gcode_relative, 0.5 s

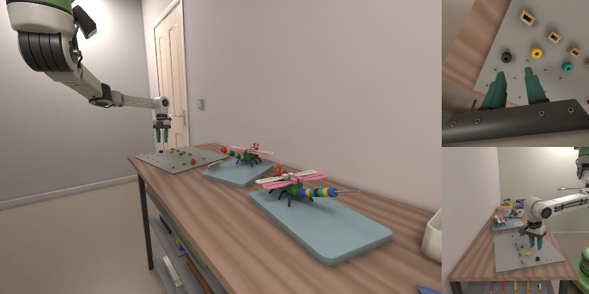R 849 252 88, -12 -9 -99, 58 -81 0, 33. Base. Camera 157 -778 325, 75 62 -23, 63 -77 -1

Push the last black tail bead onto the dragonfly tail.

G91 G1 X-5.1 Y13.0 Z-12.7 A-1.8 B2.2 C-3.7 S33.4
